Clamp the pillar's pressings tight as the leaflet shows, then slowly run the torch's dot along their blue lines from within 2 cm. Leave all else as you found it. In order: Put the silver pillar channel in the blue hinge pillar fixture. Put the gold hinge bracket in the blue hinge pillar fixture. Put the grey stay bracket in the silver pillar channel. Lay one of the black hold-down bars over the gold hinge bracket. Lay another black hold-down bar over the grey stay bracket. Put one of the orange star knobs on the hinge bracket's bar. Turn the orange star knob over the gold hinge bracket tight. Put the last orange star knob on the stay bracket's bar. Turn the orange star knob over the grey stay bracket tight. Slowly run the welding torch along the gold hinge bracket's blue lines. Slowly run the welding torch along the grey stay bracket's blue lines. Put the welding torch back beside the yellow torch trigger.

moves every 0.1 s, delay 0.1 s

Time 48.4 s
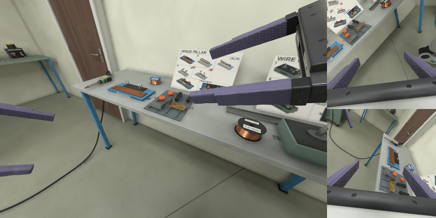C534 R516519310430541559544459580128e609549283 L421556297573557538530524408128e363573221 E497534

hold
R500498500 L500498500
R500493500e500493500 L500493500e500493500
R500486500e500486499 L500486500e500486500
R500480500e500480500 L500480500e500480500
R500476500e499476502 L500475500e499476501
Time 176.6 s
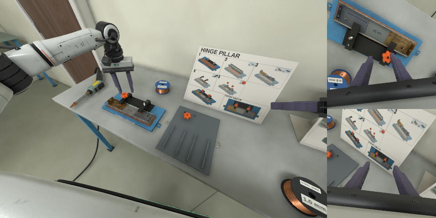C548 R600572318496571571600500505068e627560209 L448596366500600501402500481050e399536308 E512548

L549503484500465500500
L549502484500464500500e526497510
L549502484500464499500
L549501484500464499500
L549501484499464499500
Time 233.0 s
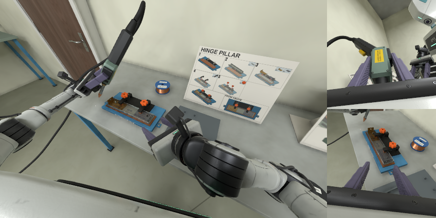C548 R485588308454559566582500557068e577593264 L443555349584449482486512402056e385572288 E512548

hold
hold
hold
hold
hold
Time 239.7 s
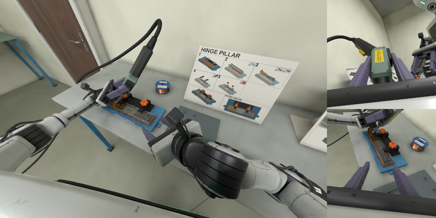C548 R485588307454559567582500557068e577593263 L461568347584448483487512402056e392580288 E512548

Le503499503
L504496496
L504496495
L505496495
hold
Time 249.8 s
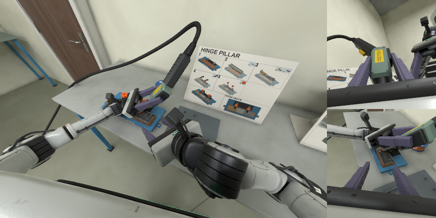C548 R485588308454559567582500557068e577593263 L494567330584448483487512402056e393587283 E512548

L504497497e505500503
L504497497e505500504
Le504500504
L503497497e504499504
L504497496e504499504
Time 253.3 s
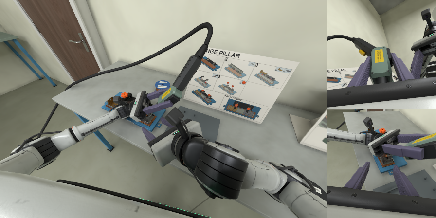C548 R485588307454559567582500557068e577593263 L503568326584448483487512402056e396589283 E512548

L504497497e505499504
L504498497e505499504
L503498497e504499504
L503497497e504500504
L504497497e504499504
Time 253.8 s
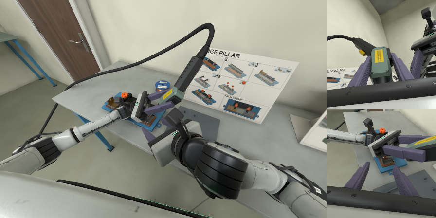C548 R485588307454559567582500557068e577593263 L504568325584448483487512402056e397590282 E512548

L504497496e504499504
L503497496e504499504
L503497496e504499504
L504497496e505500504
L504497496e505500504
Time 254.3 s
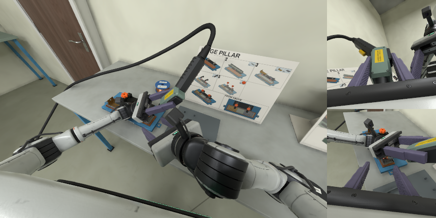C548 R485588307454559567582500557068e577593263 L506568324584448483487512402056e397590282 E512548

L504497497e505499504
L504497497e505500504
L504497496e505501503
L504497496e506501503
L504497496e506501503
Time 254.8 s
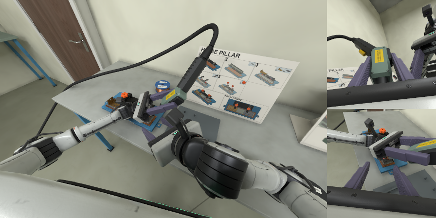C548 R485588307454559567582500557068e577593263 L507568324584449482487513402056e397590283 E512548

L504498496e506502503
Le506502502
Le507502502
Le507502502
Le507503502
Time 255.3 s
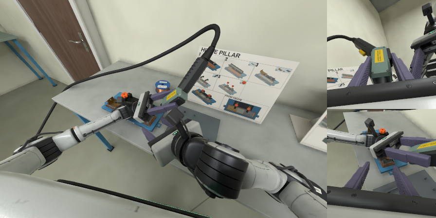C548 R485588307454559567582500557068e577593263 L507568323585450482487513402056e397590283 E512548

Le507503502
Le507502502
Le507502502
Re497503504 L504495496e507510501
L510486495e508509503
L516476494e509503506
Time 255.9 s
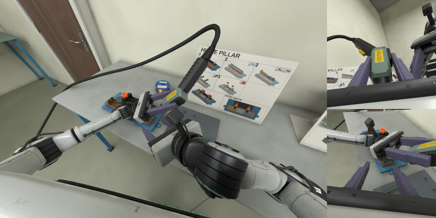C548 R485588308454559567582500557068e577593264 L508567323585450482487513402056e398590283 E512548

L517469494501502498500e507497508
L510472499501500500500e499492507
L488484512499496503500e484487500
R500500500 L468496524497493505500e471484491
L458503530497490506500e467482487
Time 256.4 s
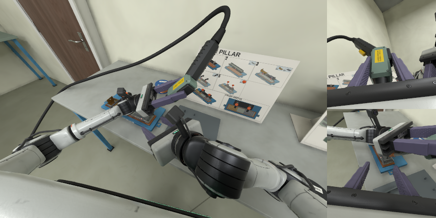C548 R485587308454559567582500557068e576593264 L511555325586451489492509401056e395588283 E512548

L456505531496489506500e468482484
L456506530496489505500e471481484
L455506531496489505500e474479484
L454506531496489506500e477478485
L454506531496488506500e479478485
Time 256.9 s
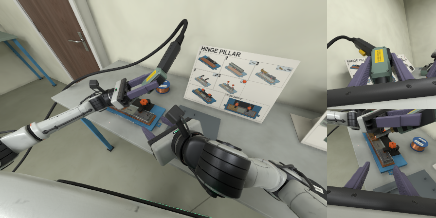C548 R485587308454559567582500557068e576593264 L487559342592464514514499401056e377576274 E512548

L455507530497488506500e483479488
L455507530497489506500e485477490
L454506531497490506500e488479492
L453506531496489507500
L452505531496488507500
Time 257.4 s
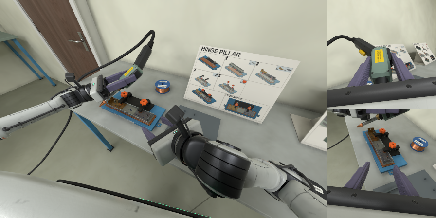C548 R485587308454559567582500557068e576593264 L461565359590481539539492408056e367562267 E512548

L452506531497489506500
L453508531497489506500
L453510530497488507500
L453512529497488507500
L452514529497488507500
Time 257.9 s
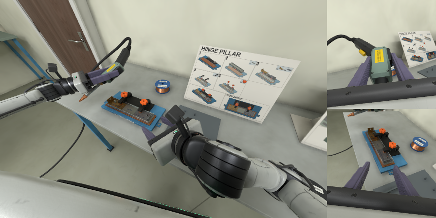C548 R485587308454559567582500557068e576593264 L435570377579499561561490421056e363553264 E512548

L454518529496488507500
L455520528496488508500
L456522527497488508500
L455524527497487508500
L455526526496487508500
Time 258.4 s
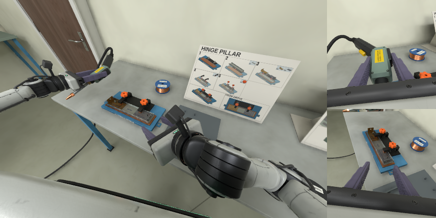C548 R485587308454559567582500557068e576593264 L412581391562517577578492438056e364552266 E512548

L456525526497487508500
L459523524498488508500
L463522521499489508500
L473521515500492506500
L484521508501495504500
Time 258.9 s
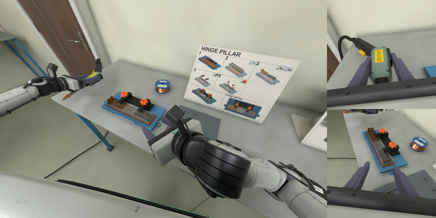C548 R485587308454559567583500557068e576593264 L387599405538535586592498460056e368556274 E512548

L493520503502497503500
L497517500
L499508500
hold
hold
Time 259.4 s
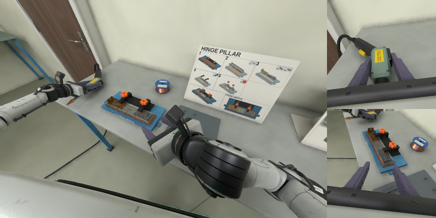C548 R485587308454559567582500557068e576593264 L384610407533536587593501464056e372562277 E512548

hold
hold
L499496500501499500500
L499495500
L500494500
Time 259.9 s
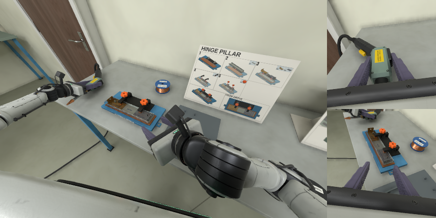C548 R485587308454559567582500557068e576593264 L383610407533537587594500465056e372562277 E512548

hold
hold
hold
hold
hold
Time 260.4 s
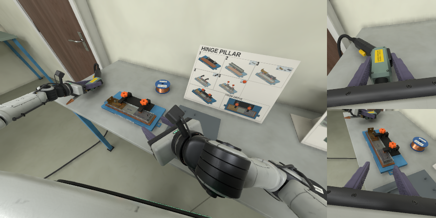C548 R485587308454559567582500557068e576593264 L383609407532537587594500465056e372561277 E512548

hold
hold
L500498500
L500500500
L500502500
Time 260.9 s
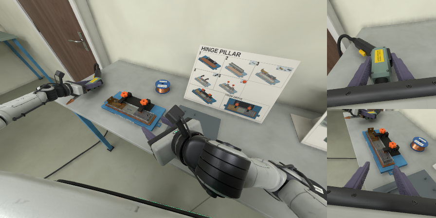C548 R485587308454559567582500557068e576593264 L383609407533537587594500465056e372562278 E512548

L500502500
L500502500
L499502500
L500502500
L500502501
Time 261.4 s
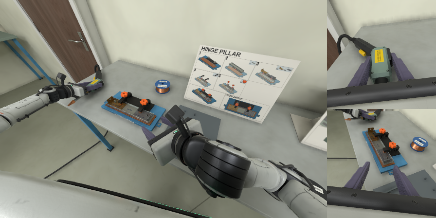C548 R485587308454559567582500557068e576593264 L383612408533537587594500465056e373564278 E512548

L500502500
L500502500
L500501500
L500501500
hold
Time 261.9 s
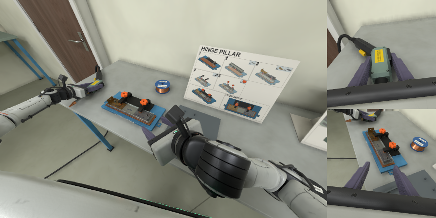C548 R485587308454559567582500557068e576593265 L383614408532536587594500465056e374565279 E512548

hold
L500499500
hold
hold
hold
L500500500500500500516
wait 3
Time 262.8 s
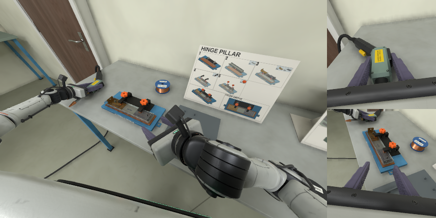C548 R485587308454559567582500557068e576593265 L383614408533536587594500465056e374565279 E512548

hold
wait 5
L500502500
L500503500
hold
hold
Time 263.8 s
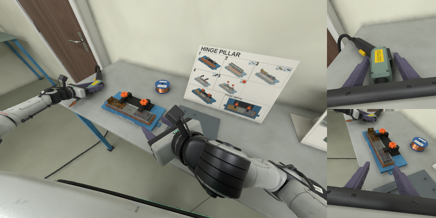C548 R485587308454558567582500557068e576593265 L383614408532536587594500465072e374565279 E512548

L500502500500500500500
hold
L499498495
L496492487
L493485482
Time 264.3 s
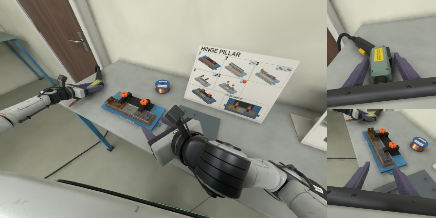C548 R485587308454559567582500557068e576593264 L383614407532538587594500465072e373564278 E512548

L493482480
L494478481
L493475482
L493469482
L494462482
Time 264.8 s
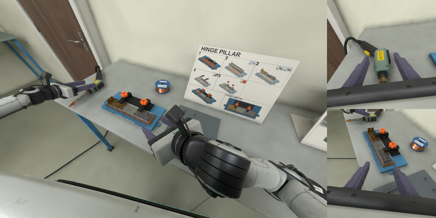C548 R485587308454559567582500557068e576593265 L379604397532537587594500466072e364554267 E512548

L494461482
L494464483
L495470487
L497479492
L499489496
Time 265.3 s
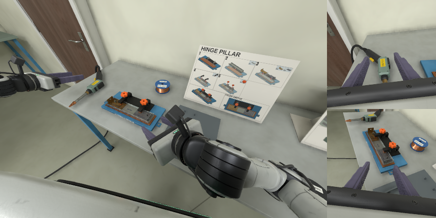C548 R485587308454559567582500557068e576593265 L375583387532537587594500466072e359536257 E512548

hold
hold
hold
hold
hold
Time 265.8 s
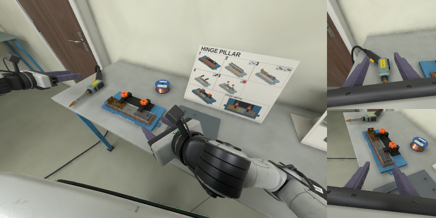C548 R485587308454559567582500557068e576593265 L375581386532537587594500465072e359534256 E512548

hold
hold
hold
hold
hold
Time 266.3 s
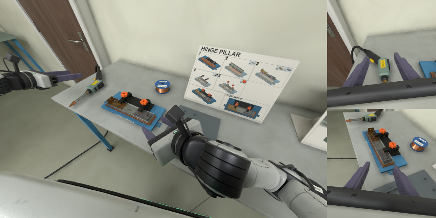C548 R485587308454559567582500557068e576593265 L375581386532537587594500465072e359534256 E512548

done
